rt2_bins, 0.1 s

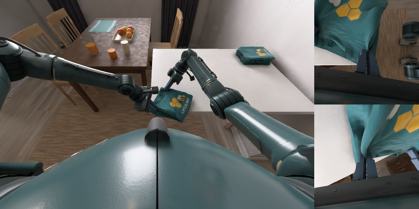R 563 -57 814, -22 48 -85, -96 4 27, 4. L 422 15 815, 10 -49 -87, -94 23 -24, 4. Base. Head 0 54. Camera 102 0 1288, 58 0 -81, 0 -100 0

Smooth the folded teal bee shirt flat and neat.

0 128 128 130 128 128 128 245 128 128 130 128 128 128 246 128 128 128 128 128
